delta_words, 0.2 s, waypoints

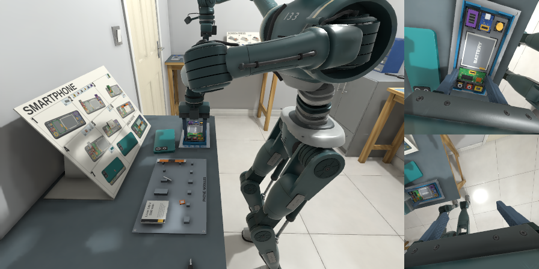R 19 149 1005, 0 100 0, 3 0 100, 110. L -27 394 690, 0 100 0, 100 0 -2, 61. Base. Camera 1280, 0 50 86, 100 0 0

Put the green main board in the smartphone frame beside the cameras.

L up 5
